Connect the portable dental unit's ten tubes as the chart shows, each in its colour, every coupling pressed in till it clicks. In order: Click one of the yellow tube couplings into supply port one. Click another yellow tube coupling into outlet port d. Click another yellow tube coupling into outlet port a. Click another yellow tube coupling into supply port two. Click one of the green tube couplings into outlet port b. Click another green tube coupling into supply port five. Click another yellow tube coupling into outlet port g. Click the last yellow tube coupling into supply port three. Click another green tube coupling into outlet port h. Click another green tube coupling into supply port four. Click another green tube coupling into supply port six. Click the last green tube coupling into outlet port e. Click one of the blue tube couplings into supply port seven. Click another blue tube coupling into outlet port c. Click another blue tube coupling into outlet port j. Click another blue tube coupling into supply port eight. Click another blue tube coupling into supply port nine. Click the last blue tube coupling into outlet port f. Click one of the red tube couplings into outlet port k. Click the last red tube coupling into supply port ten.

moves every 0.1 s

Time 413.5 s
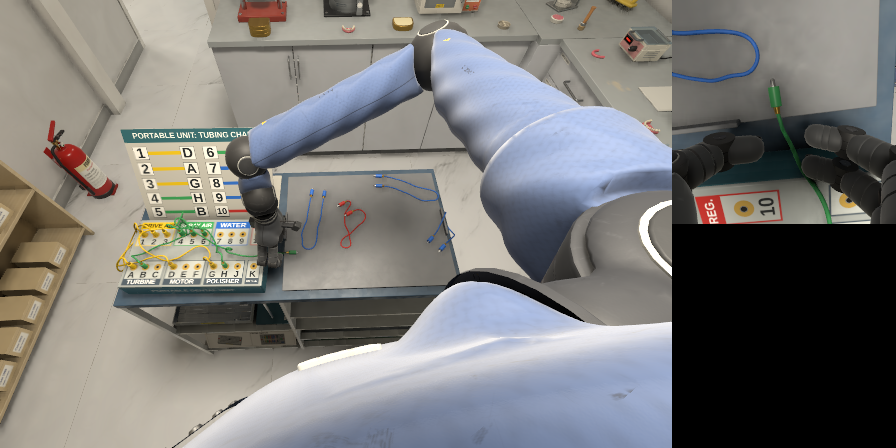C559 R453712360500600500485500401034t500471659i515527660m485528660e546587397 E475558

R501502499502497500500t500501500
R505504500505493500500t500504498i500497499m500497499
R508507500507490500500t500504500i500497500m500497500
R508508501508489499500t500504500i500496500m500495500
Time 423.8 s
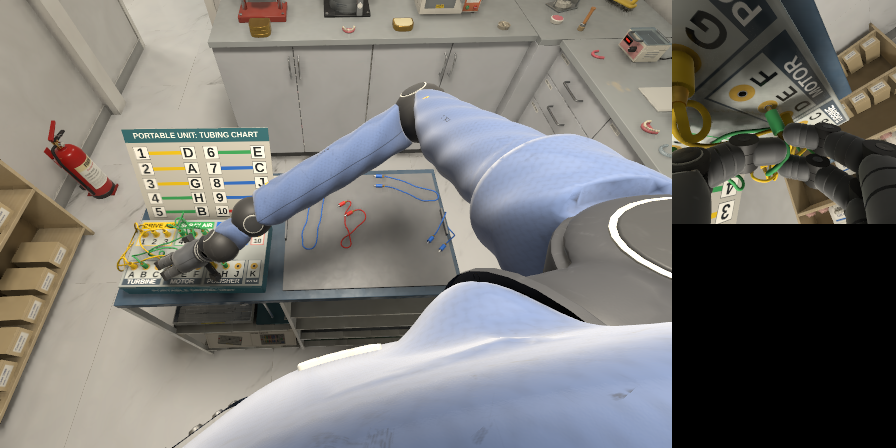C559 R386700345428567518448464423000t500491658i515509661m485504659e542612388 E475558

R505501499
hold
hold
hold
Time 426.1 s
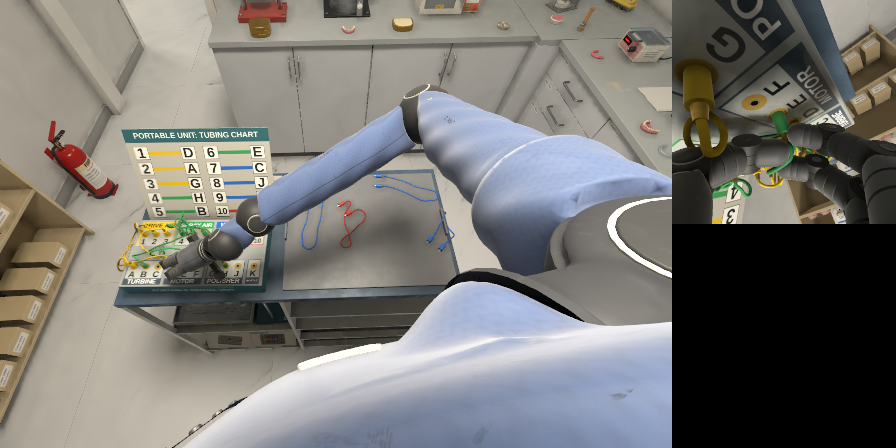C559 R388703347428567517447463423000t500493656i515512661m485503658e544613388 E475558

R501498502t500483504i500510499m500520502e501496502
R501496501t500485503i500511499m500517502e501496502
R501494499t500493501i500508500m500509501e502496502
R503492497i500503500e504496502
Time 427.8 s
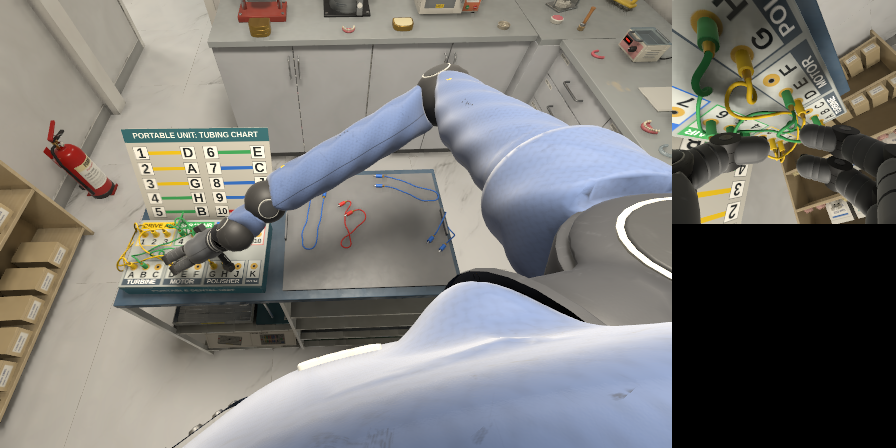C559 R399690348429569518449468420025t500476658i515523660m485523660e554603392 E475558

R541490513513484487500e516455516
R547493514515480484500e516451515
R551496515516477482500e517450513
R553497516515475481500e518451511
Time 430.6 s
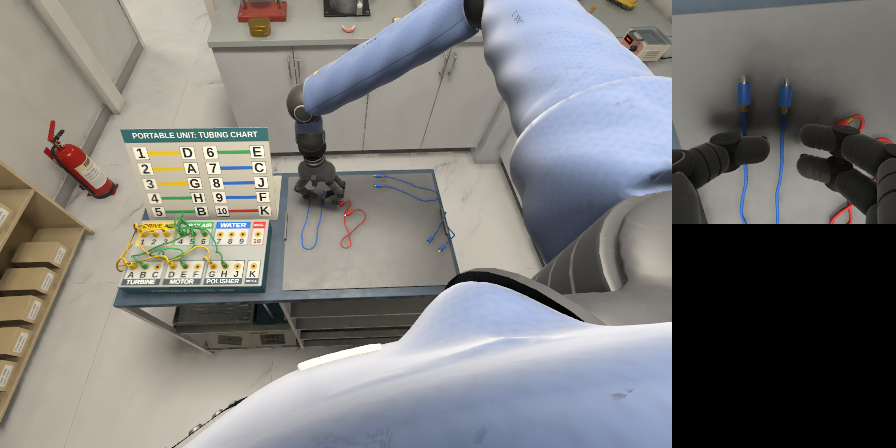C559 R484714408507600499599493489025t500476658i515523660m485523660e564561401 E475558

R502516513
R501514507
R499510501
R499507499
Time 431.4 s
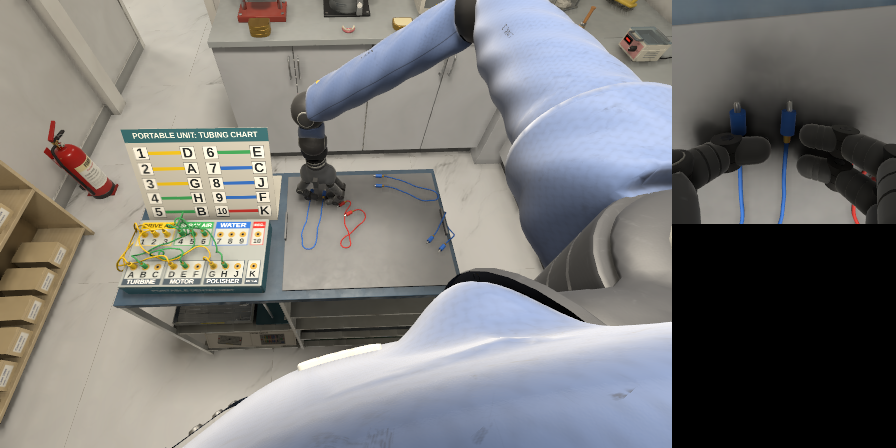C559 R484721412506600499599494488024t500477657i515523660m485523660e562566401 E475558

hold
Rt500502502i500496500m500496500
Rt500504501i500495500m500495500
Rm500495500
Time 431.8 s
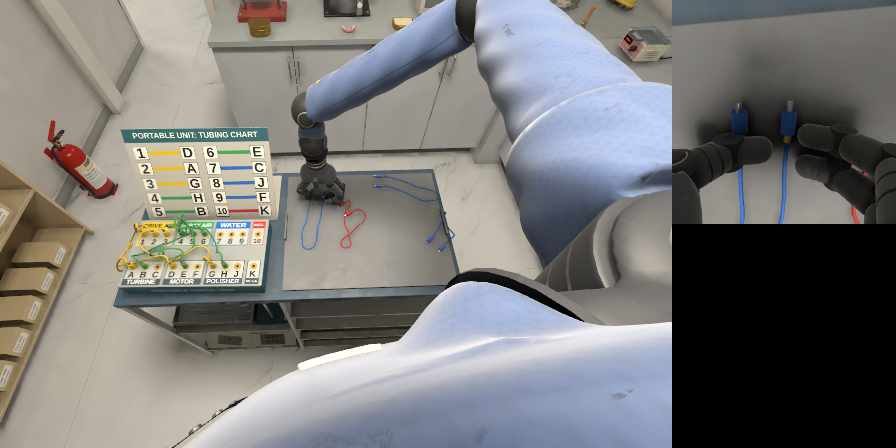C559 R484721412506600499599494488019t500479658i515520660m485520660e563566401 E475558

Rt500503500i500495500m500495500
Rt500503500i500495500m500495500
R500500500500501499500t500502501i500495500m500495500
Rt500503501i500501500m500495500
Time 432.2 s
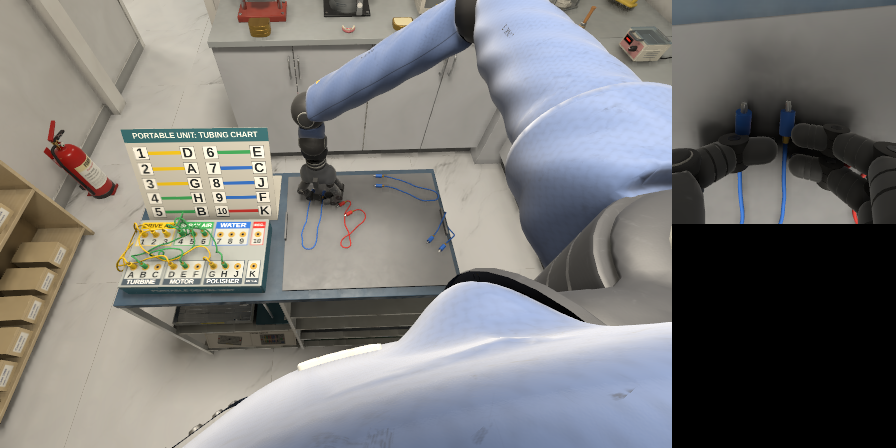C559 R484721412506600499599494488009t500483658i515515660m485515660e563566401 E475558

R501500499t500503501i500502500m500495500
R501500499t500504500m500495500
Rt500504500m500495500
Rt500504500m500495500
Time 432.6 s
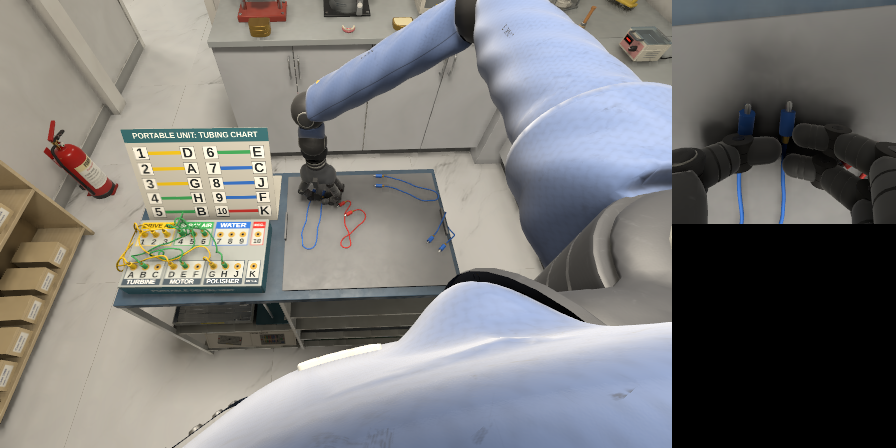C559 R484721412506600499599494488004t500487658i515517660m485509660e563566401 E475558

Rt500504500m500495500
Rt500504500m500495500
R501498499t500504500
R501496499t500505500
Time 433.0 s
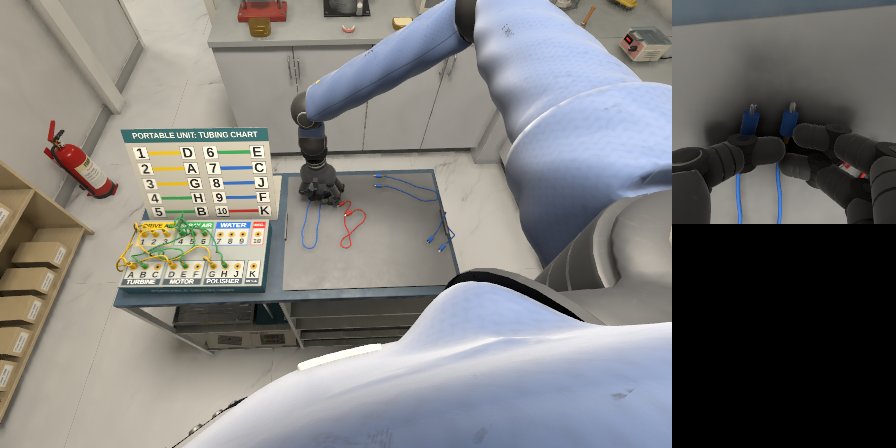C559 R485721412506600499599494487000t500490659i515517660m485506661e563566401 E475558

R500492499t500505499
R499488499t500502497i500498499m500496497
R499484499t500506495i500494498m500492495
R500481499t500509492i500491496m500489493
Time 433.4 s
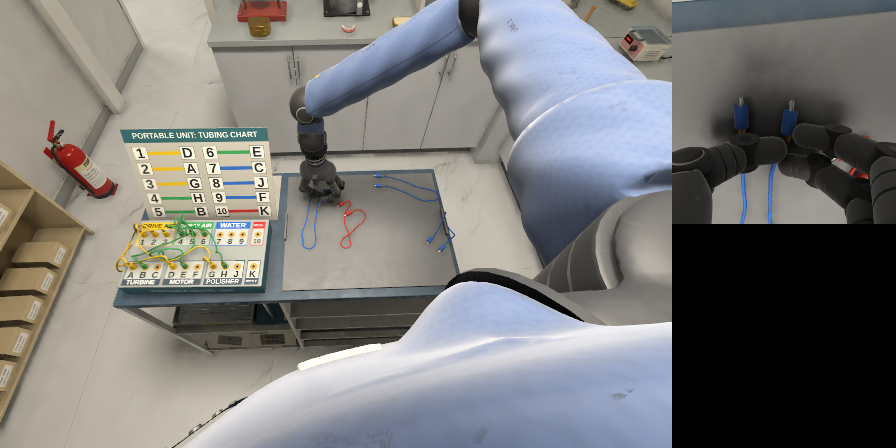C559 R485717412507600499599493487000t500491659i515516660m485505661e564563401 E475558

R500481499t500511493i500491496m500489494
R499485498
R499492498
Rt500511492i500493497m500489493
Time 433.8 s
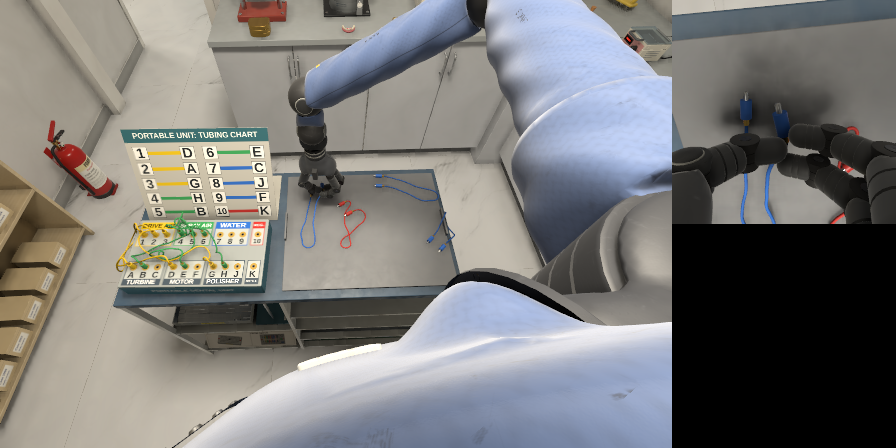C559 R485711412507600499599493487000t500491659i515513659m485505661e565560401 E475558

Rt500512492
hold
R499497497
R496489490500502501500e502496500
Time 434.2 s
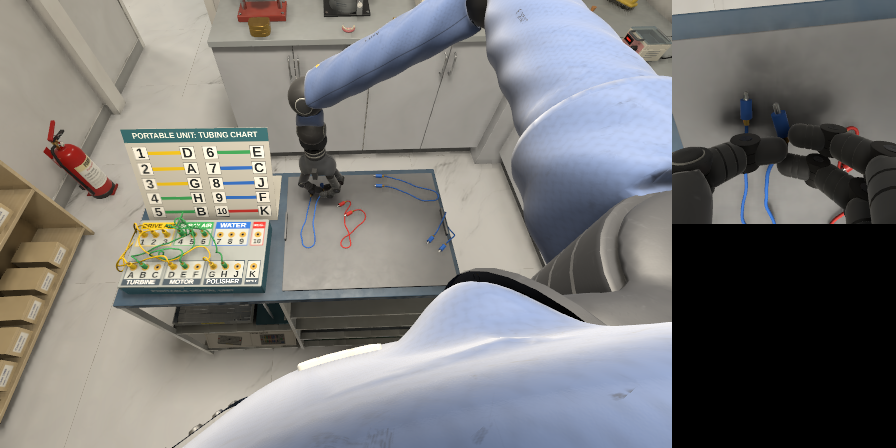C559 R485711412507600499599493487000t500492659i515513659m485505661e565560401 E475558

R492480481500505503500e510492499
R488473472499511506500e522494497
R486469463497516509500e531496495
R483469456495519511500t500512491i500493496m500488493e536500493
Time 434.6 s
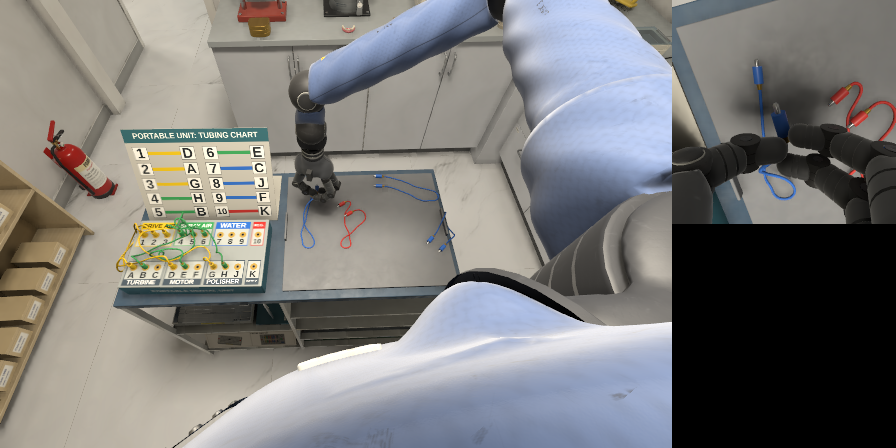C559 R480700400497600497596502472000t500492659i515513659m485504661e574556400 E475558

R481470452494521512500e538505491
R479473449493521513500e534509490
R476476449492521513500e529510491
R470480452490521512500m500489493
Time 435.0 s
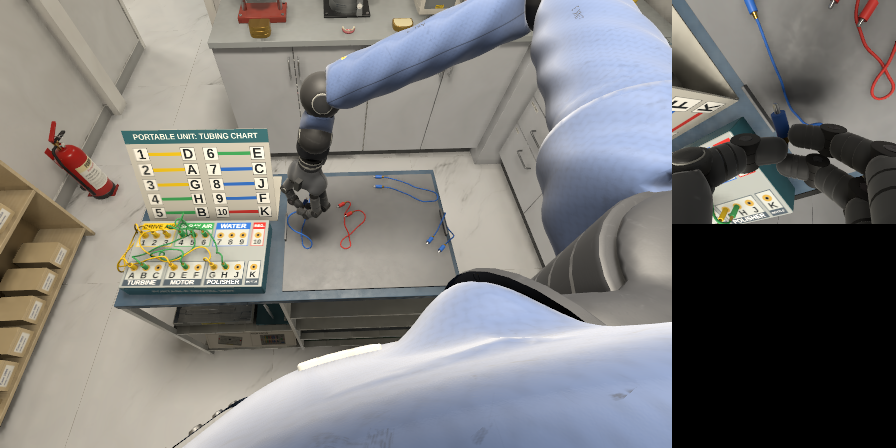C559 R470689379477597492580514442000t500492659i515513659m485504661e587559397 E475558

R462483457489521512500
R453488467488520512500
R447493475487519512500e492524499
R443497483486519511500i500493497m500491495
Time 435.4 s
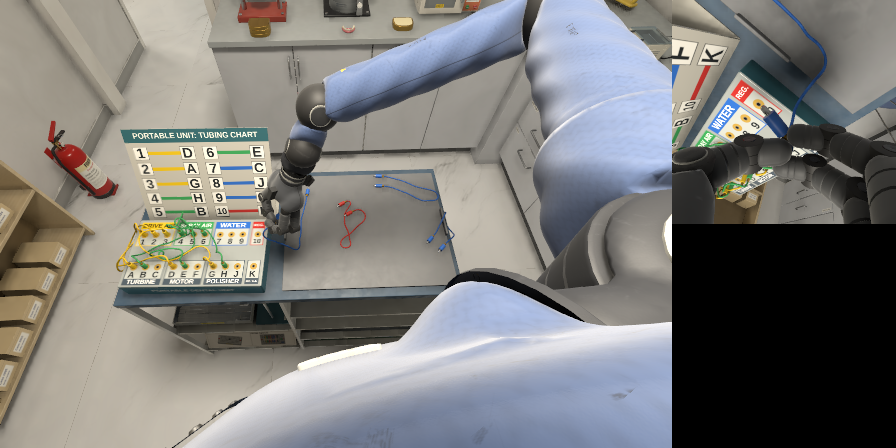C559 R450683364458590486556513418000t500495657i515512658m485501658e585568396 E475558

R440499488486519511500t500507496i500495498m500494497
R440502489485518511500t500505497i500497499m500496498
R441502492484518511500t500502499i500499500m500497499e483536496
R441505500483517511500t500501500i500501501m500499500e483538494
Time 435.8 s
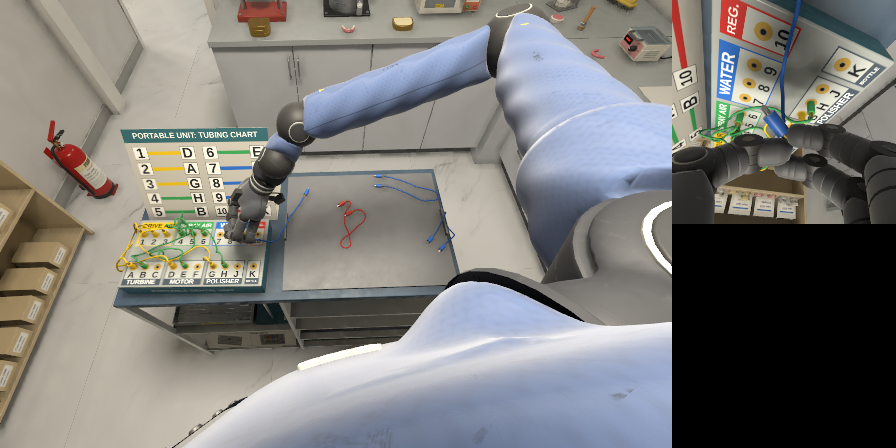C559 R423683359441578480530499405000t500495657i515512659m485502659e576582396 E475558

R444509509483516511500e484542491
R455518520483515510500e490541489
R469525528485513509500t500502499i500500499m500498499e496539487
R483529521489510507500t500502498i500499499e501534487
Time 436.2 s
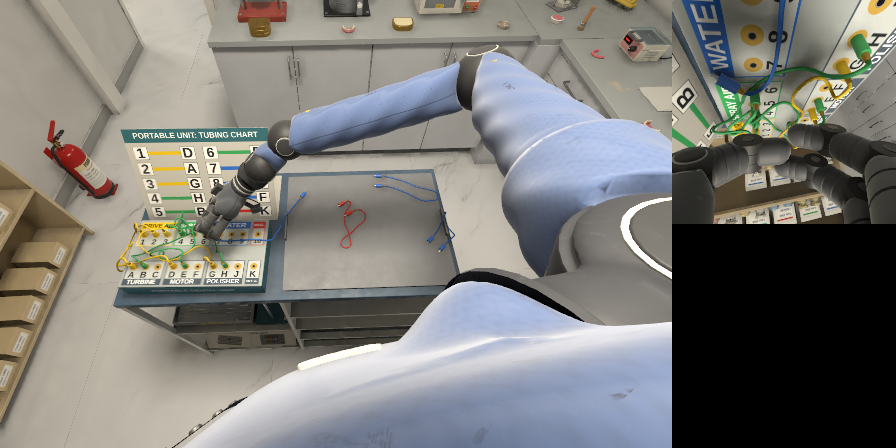C559 R403690367427564476511476403000t500494658i515512659m485502660e570598392 E475558

R493528510493507505500t500501499i500500499m500502499
R498517503497504503500
Rt500502499i500499500m500501499
R499501498500500501500t500503498i500498500m500499499
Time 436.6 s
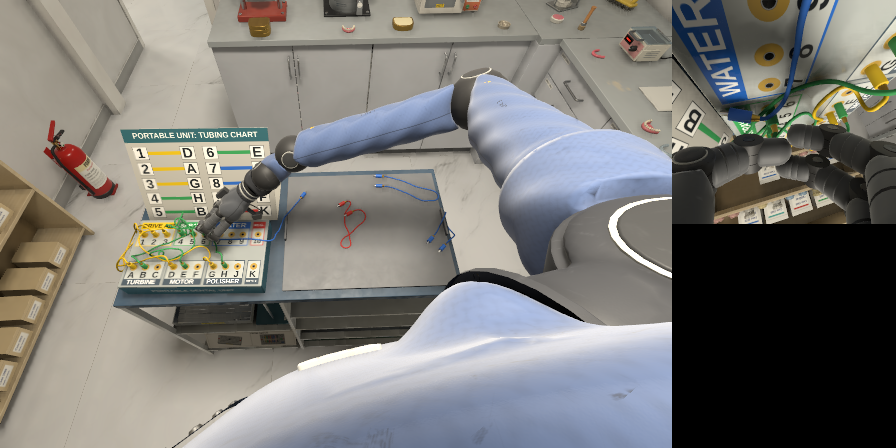C559 R401697370423559476506470405000t500495657i515512658m485504659e570605389 E475558

R499500498t500502499i500499500m500499499
Rt500498501i500502501m500502501
Rt500497501
Rm500503501
R500498499
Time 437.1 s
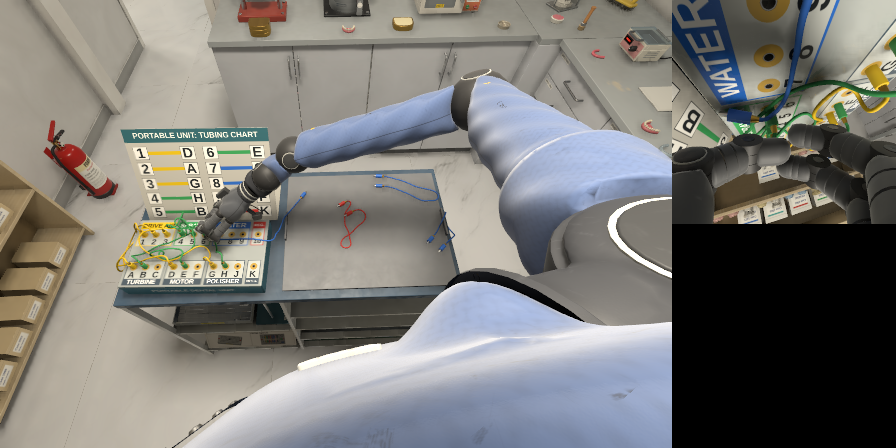C559 R401698369423559476507470405000t500494657i515513659m485504659e570606389 E475558

R502494499t500498500
R505489499
R506487499
R506487499t500503498i500497499m500497498
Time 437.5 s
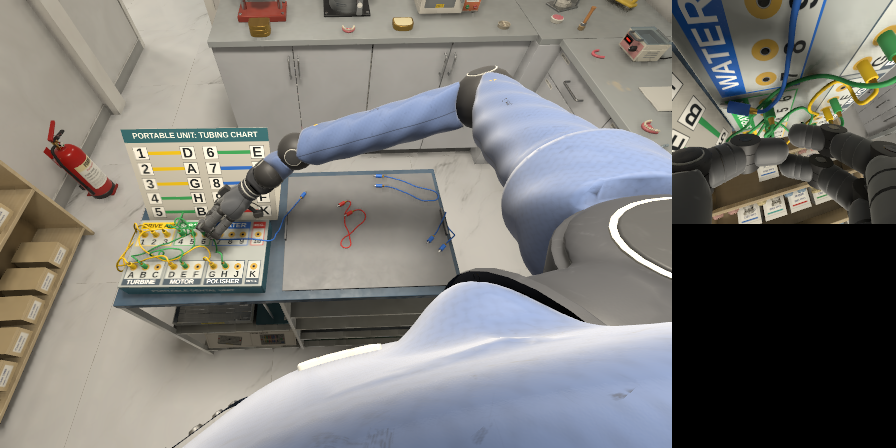C559 R403694370423559476507470405000t500492658i515513659m485507660e572604389 E475558

R504492499t500508495i500494497m500493496
Rt500509494i500493496m500492495
Rt500507496i500495498m500494497
Rt500502499i500500501m500497499
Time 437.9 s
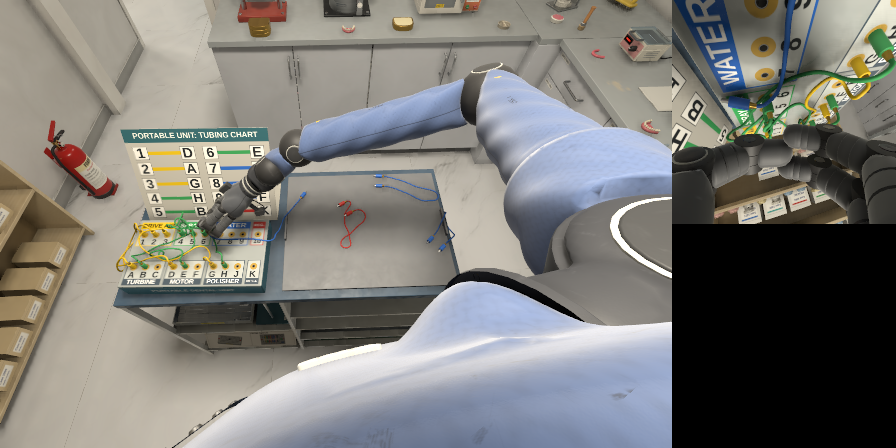C559 R404692370423559476507470405000t500496655i515508657m485505658e574603389 E475558

R500497498t500499501i500502502m500499500
R505488498t500494501i500506501m500505500
R512478499t500483504i500512502m500515502
R519467498t500477503i500516501m500521501e522479503
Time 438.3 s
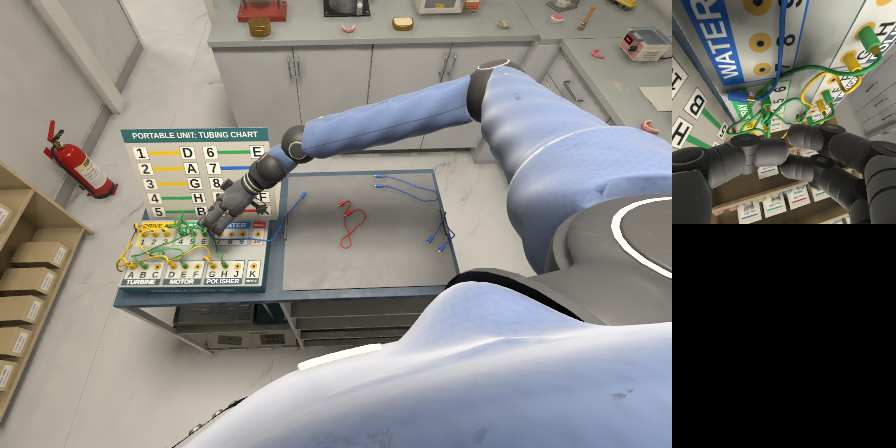C559 R407688369423559476506470405000t500489657i515514659m485510659e577600389 E475558

R522459496t500480501i500514501m500519501
R523456495
R523457494t500496499
R522457492e527474499
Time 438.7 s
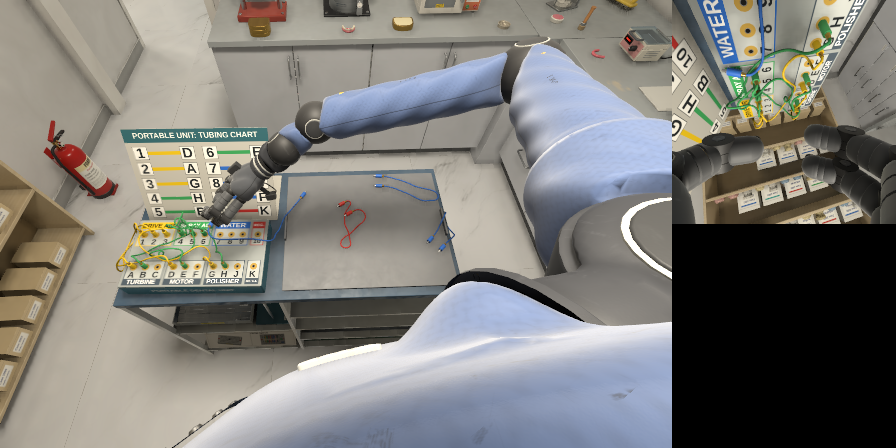C559 R417669368422559477506470405035t500470658i515527660m485528660e590589390 E475558

R521457492
R518462493
R514471494t500501500m500499500
R508483496
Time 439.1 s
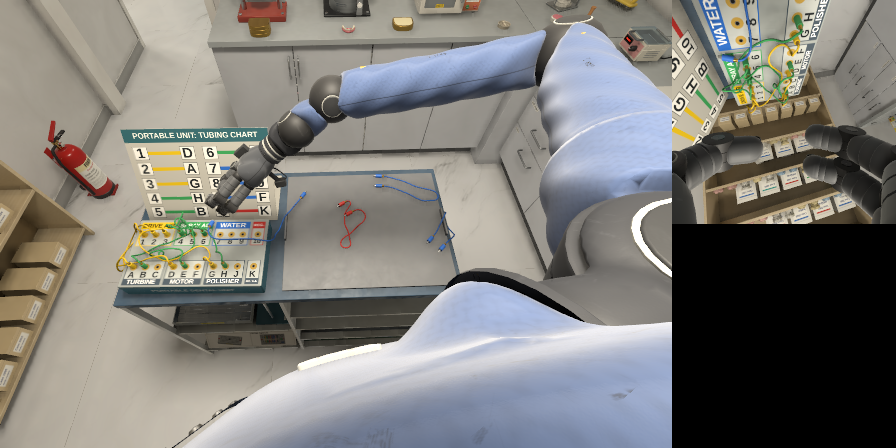C559 R426654366422559477506470405036t500470658i515528660m485529660e599580389 E475558

hold
hold
hold
R511502494503500496500t500503500i500497500m500497500
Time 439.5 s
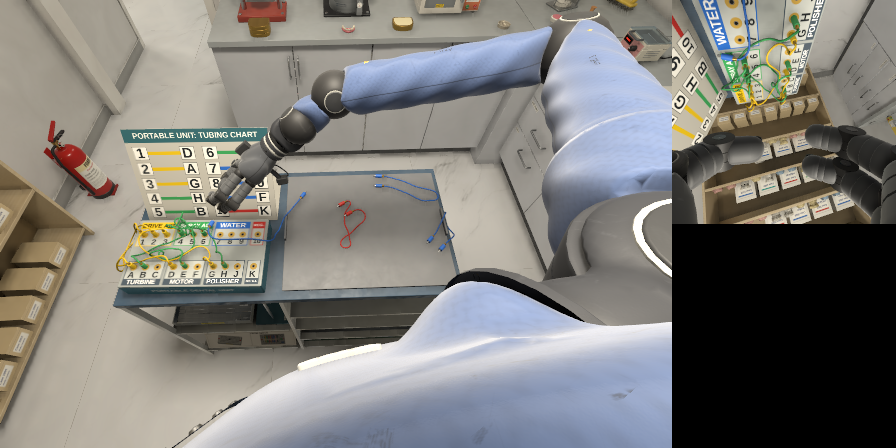C559 R426652366423559476507470405035t500471658i515528660m485528660e600580389 E475558

R525505488508500491500t500505500i500495500m500495500
R533510484515500483500e496473507
R535513483519500476500t500499500i500499500m500499500
R531512486517499478500t500503499i500497499m500497499
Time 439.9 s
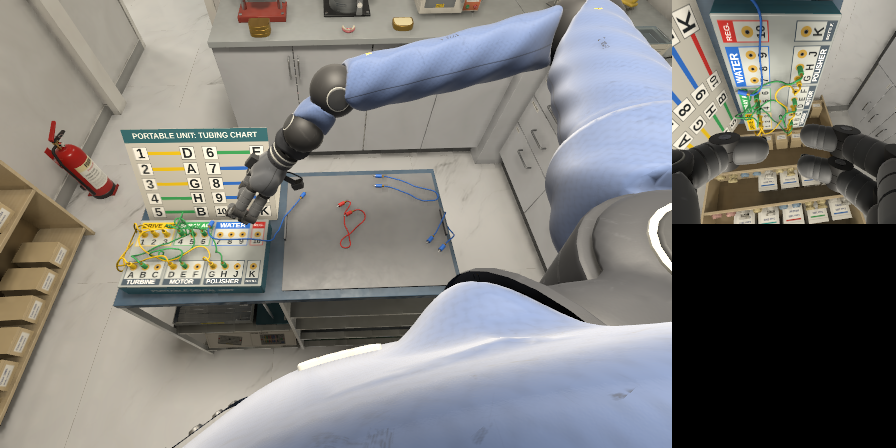C559 R440657361438578490501488401026t500475658i515523660m485523660e597570392 E475558

R524511489512499484500t500499500i500499500m500499500
R514506494507499491500t500504499i500496499m500496499
Rt500500501i500500501m500500501
hold
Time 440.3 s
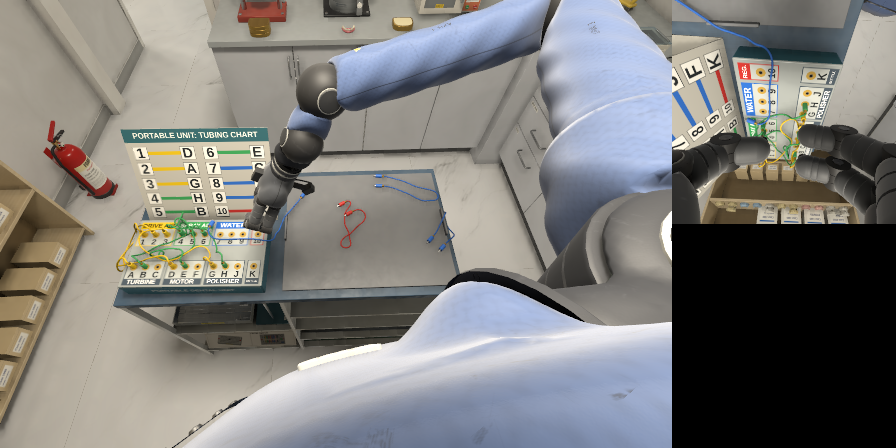C559 R448661358449586499502500400022t500476658i515521659m485521660e592566395 E475558

hold
R499499498i500501500m500501500
hold
R499499497
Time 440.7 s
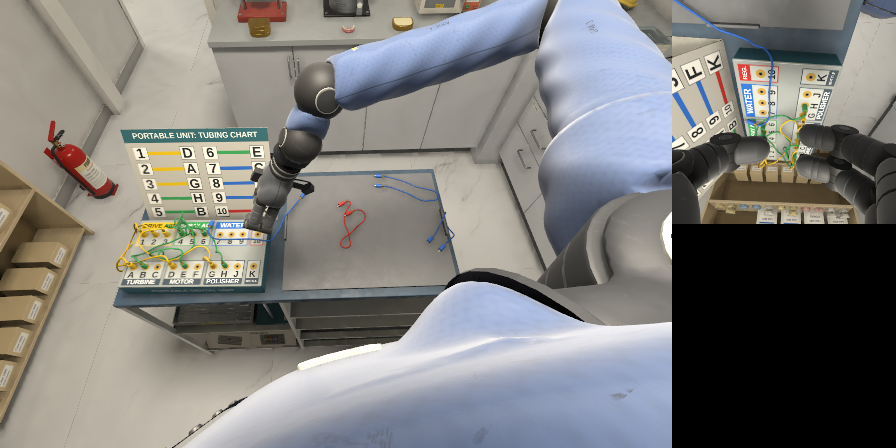C559 R448661358450587499502500400024t500476659i515522660m485522660e591566395 E475558

R499499497
hold
hold
R489505500501498498500t500499500i500502500m500502500
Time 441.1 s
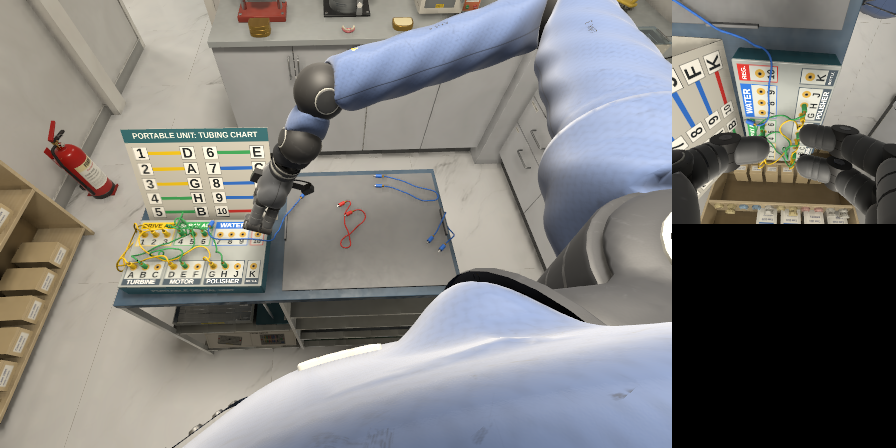C559 R447661358450587499502500400025t500476659i515522660m485523660e591566395 E475558

R477512503503495496500
R468517505506488492500m500501500e450508512
R464518506508481489500e437502513
R462519506508478487500e427494512
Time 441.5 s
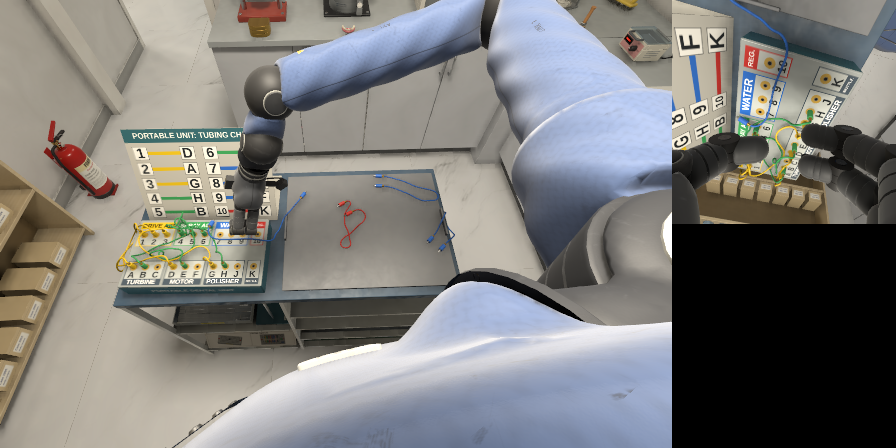C559 R433669361462593497525507403027t500475659i515524660m485524660e569568400 E475558

R462519506508478487500e423489508
R462519506507477487500
R462519506506477487500
R462520506505477487500
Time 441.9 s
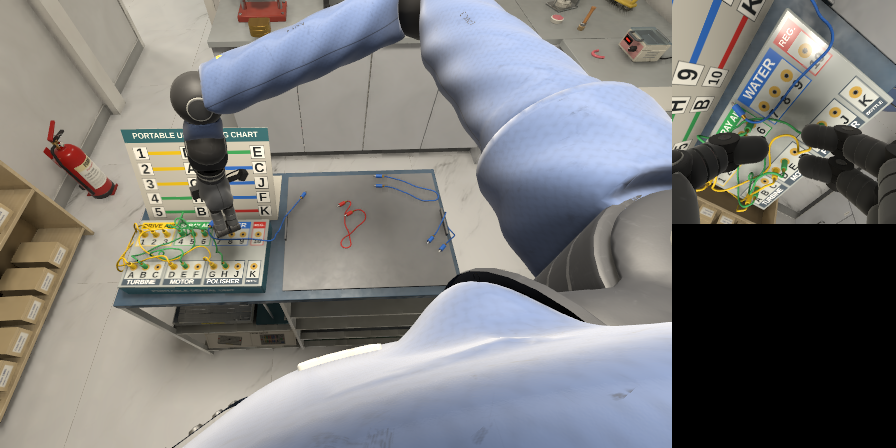C559 R417679364482598496559507419027t500475659i515524660m485524660e534564401 E475558

R463520506504477488500
R464520506502477488500
R464520506501477488500
R466522506500478489500
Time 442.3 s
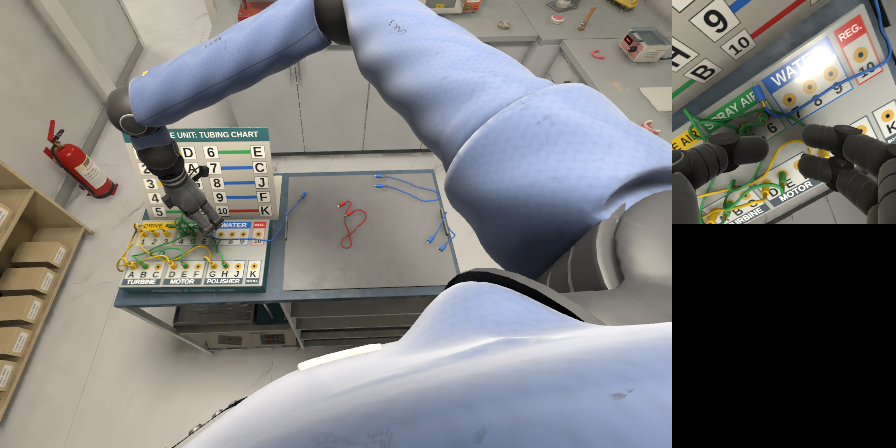C559 R402689367503600494584494446027t500475659i515524660m485524660e502563394 E475558

R472523504500481490500e436501473
R482523502500486493500e449498476
R490518501500491496500e468502483
R497508500
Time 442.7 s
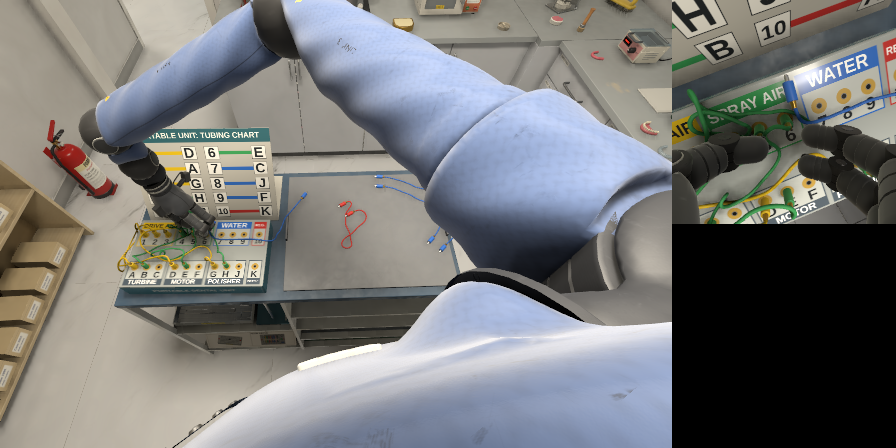C559 R396699369514599494592485463027t500475659i515524660m485524660e481563384 E475558

hold
hold
hold
hold
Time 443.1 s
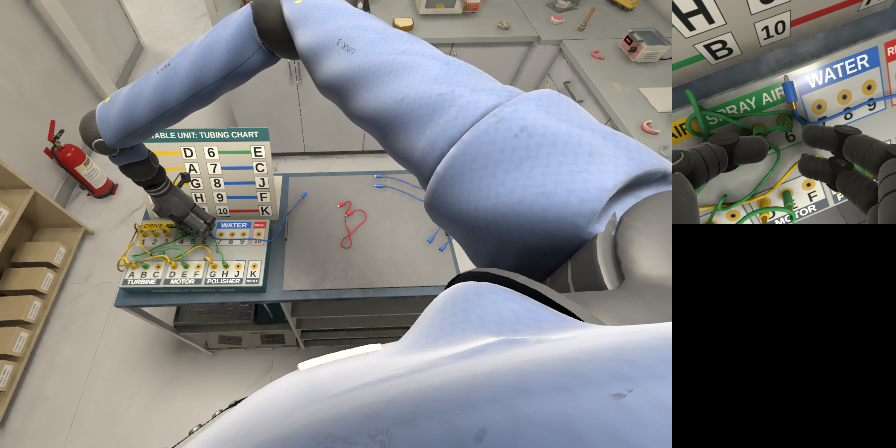C559 R396699368513599494592486463027t500475659i515524660m485524660e480563384 E475558

hold
R499499499
hold
hold
R505502504498497502500
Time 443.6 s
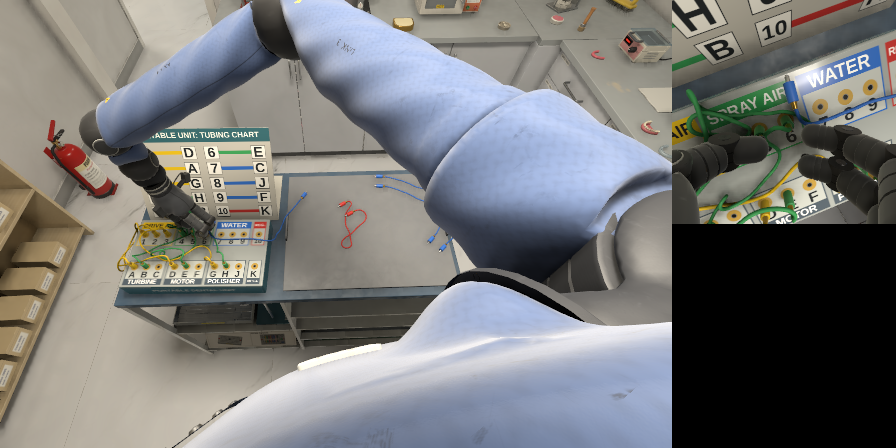C559 R396699369513599494592486463027t500475659i515524660m485524660e480563384 E475558

R511505508495494505500
R514507510494493506500
R513509510494494506500
R509511505496496503500
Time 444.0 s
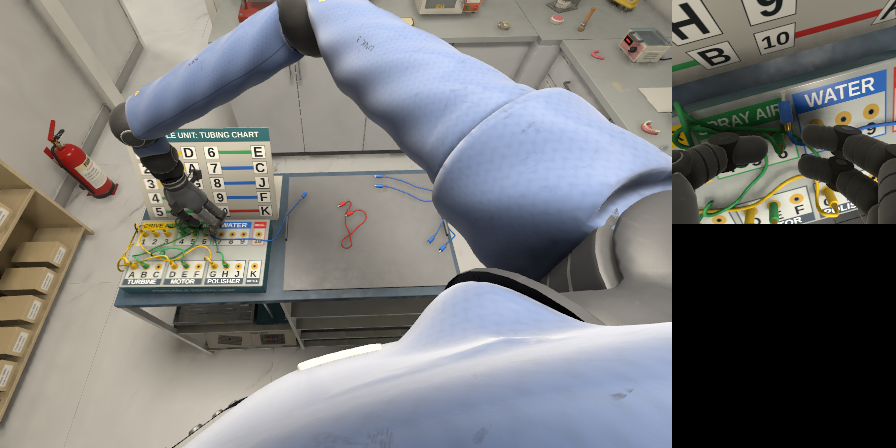C559 R400702373506599487596490473028t500474659i515524660m485524660e491565389 E475558

R503511500498499501500
R499508498
R500505498
R501503499
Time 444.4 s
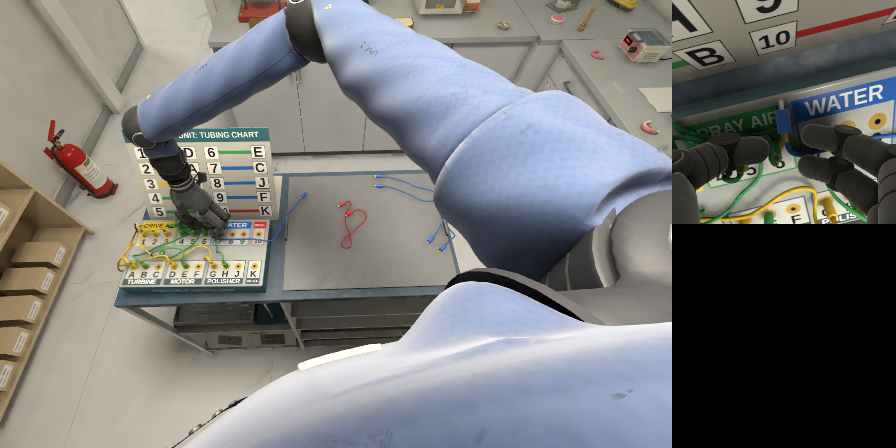C559 R401706373506599486596491474026t500476657i515524660m485524660e492568389 E475558

Rt500498501
Rt500498502
hold
Rt500502502i500496500m500496500
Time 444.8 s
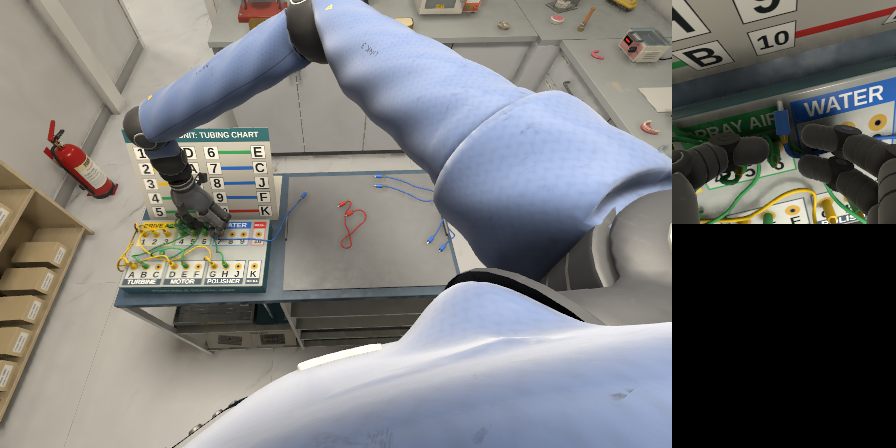C559 R401706373505599486596491474026t500476657i515524660m485524660e492568389 E475558

Rt500503502i500495500m500495500
R500499499i500495500m500495500
Rt500502501i500495500m500495500
Rt500497501i500495500m500495500
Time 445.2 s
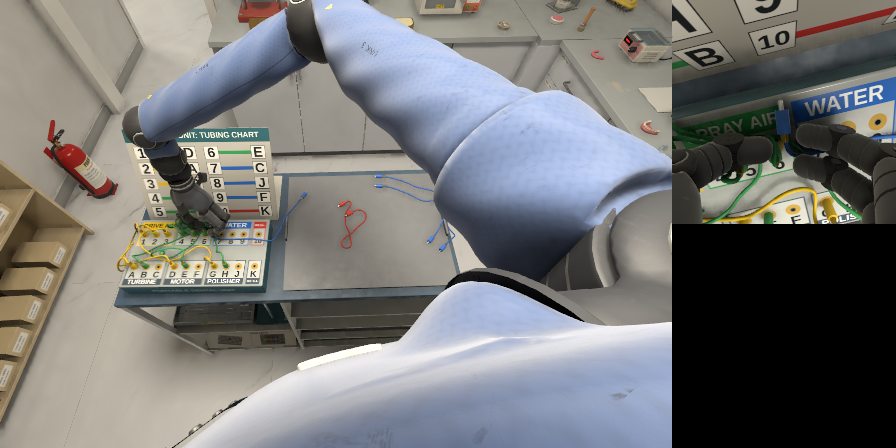C559 R401706373505599486596491474018t500479658i515519660m485519660e492568389 E475558

Ri500495500m500495500
Ri500495500m500495500
Ri500495500m500495500
Ri500495500m500495500
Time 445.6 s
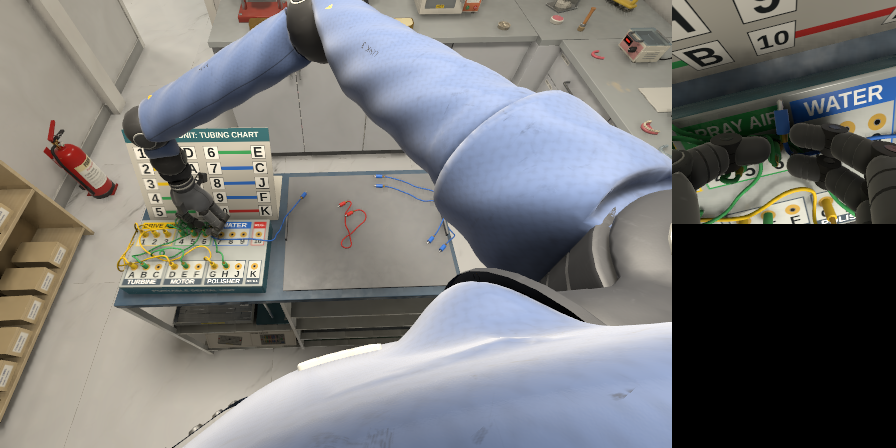C559 R401706373505599486596491474014t500477657i515513660m485513660e492568389 E475558

Ri500495500m500495500
Ri500495500m500495500
Ri500495500m500495500
Ri500495500m500495500
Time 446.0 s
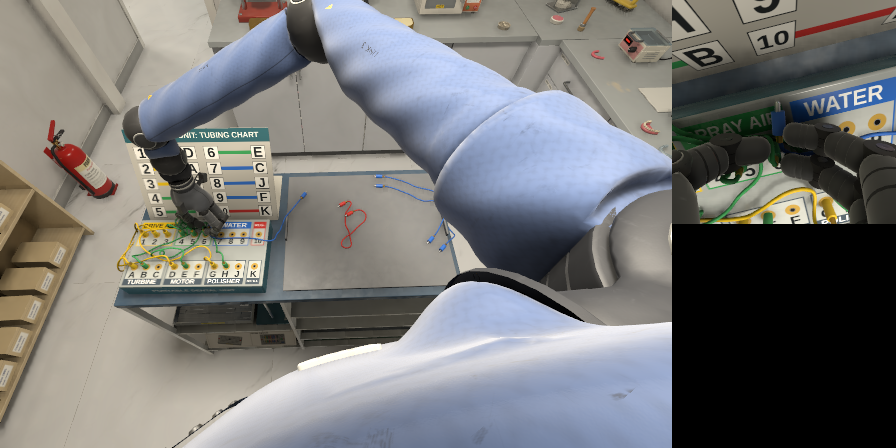C559 R401706373505599486596491474008t500477658i515507660m485507661e492568389 E475558

R500498500t500502501i500499500m500499500
R499496499t500506499i500498498m500497498
R499492497t500507499i500498498m500497498
R498488495m500497498
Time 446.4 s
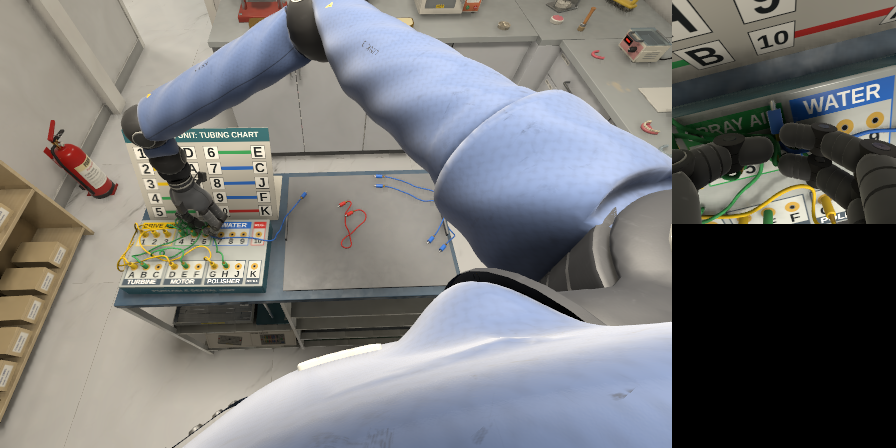C559 R401704373506599486596491474003t500480658i515505659m485506660e492567389 E475558

R497483492t500505499i500497499m500496498
R497480489t500505499m500495498
R498482489t500505498i500497499
R498487492t500504499i500497500m500496499
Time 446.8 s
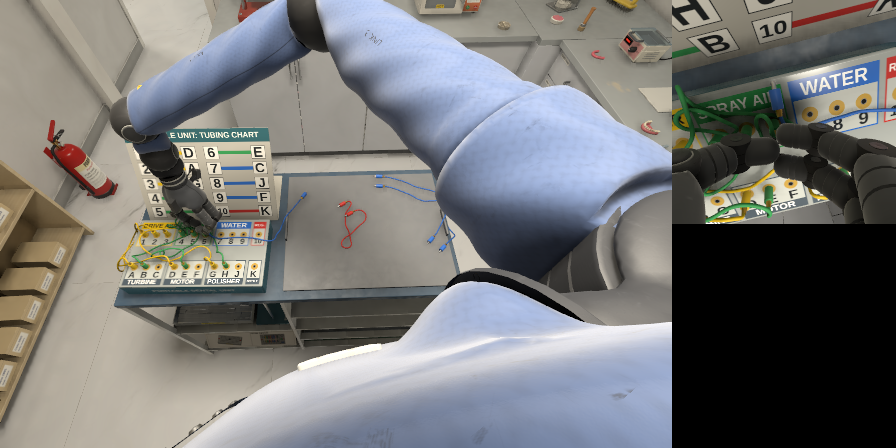C559 R400697369505599486596491474000t500485657i515502658m485501658e493563390 E475558

R498493496t500503499i500496500m500497499
R499497498t500503499i500496499m500497499
Rt500504499i500501499m500501499
Rt500505498i500501499
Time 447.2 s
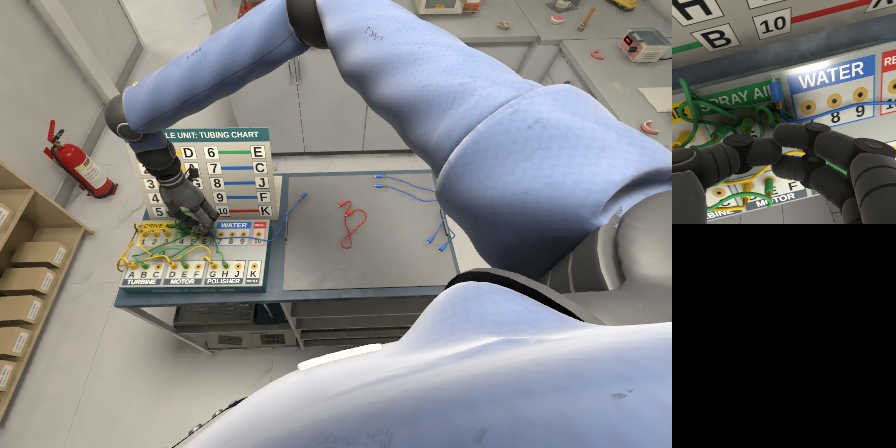C559 R400695368505599486596491474000t500487657i515500658m485500658e492562390 E475558

R499499498501500500500t500503499i500503499m500502499
R499499496504500501500t500497501i500507501m500507501
R499499494507500503500t500489503i500515502m500515502
R499499493509500504500t500483502i500521502m500521502
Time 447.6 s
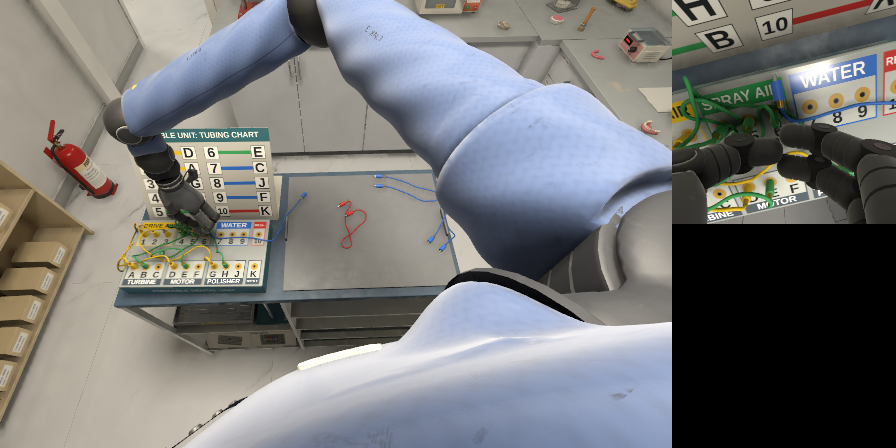C559 R400696367503600491596494473000t500485657i515508659m485507659e493561390 E475558

R500499494509500503500i500520501m500520501
R500499496506500502500
Rt500497500
hold
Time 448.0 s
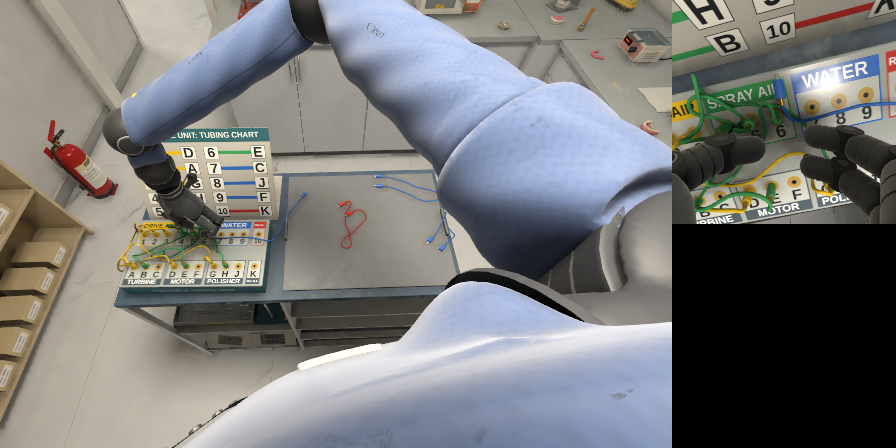C559 R399696367500600500596500473033t500472658i515527660m485527660e493560391 E475558

R499499499
R499499500t500507500i500496500m500496500
R500498506500499500500i500495500m500495500
R501498514500495500500
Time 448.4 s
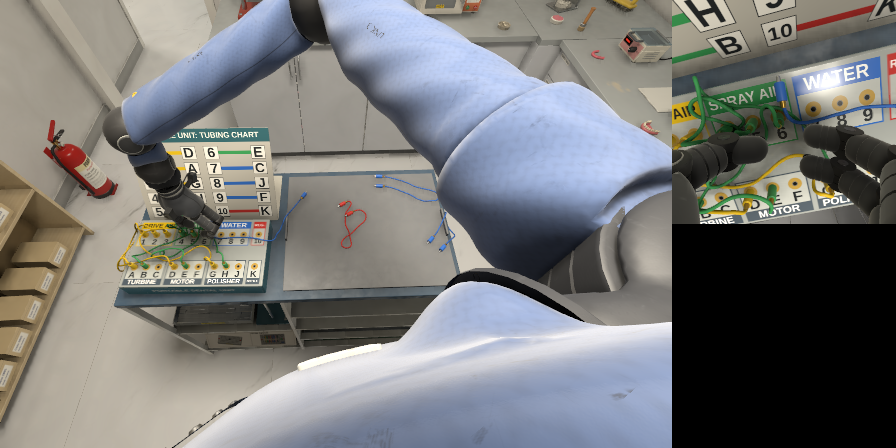C559 R399696368500600500596500474026t500476659i515525660m485525660e493560391 E475558

R502498517500488500500t500498500i500501500m500500501
R502497516500483500500t500500499i500499499m500499499
R501497516500485500500t500501500i500497500m500498500
R501498514500491500500t500501499i500498499m500498499
